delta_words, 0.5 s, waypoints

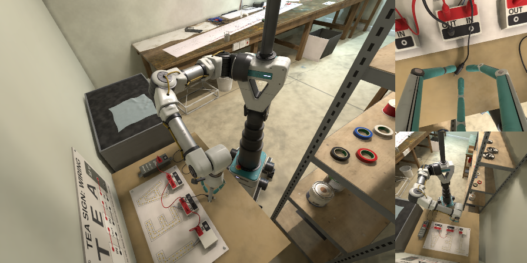R -29 797 366, -14 99 3, 18 0 98, 26, tips 0 -19 200, 17 10 200, -17 10 200. Base. Camera 835, -8 72 69, 99 11 0

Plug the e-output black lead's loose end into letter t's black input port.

R right 3 down 18 near 2 tipaway 3 cw 2 tipleft 14 open 1t500500500i500500500m500500500 B500500500
